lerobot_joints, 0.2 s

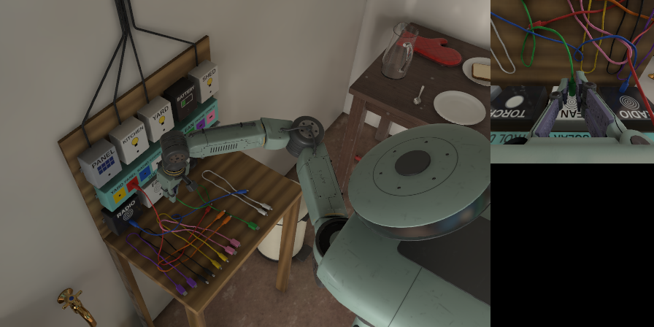R joints 49 103 -81 102 95 -89 55, 767 31 111, 20 0 -98, 1 100 0, 11. Torso joints 604. Base. Camera 81 568 1250, 39 -51 -77, -80 -60 0
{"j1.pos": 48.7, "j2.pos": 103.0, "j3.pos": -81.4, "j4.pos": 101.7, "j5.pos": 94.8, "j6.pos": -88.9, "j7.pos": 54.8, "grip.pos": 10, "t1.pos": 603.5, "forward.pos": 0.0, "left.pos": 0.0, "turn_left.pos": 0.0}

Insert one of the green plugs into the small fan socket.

{"j1.pos": 48.5, "j2.pos": 100.9, "j3.pos": -85.0, "j4.pos": 102.3, "j5.pos": 92.0, "j6.pos": -85.7, "j7.pos": 55.0, "grip.pos": 0, "t1.pos": 603.1, "forward.pos": 0.0, "left.pos": 0.0, "turn_left.pos": 0.0}
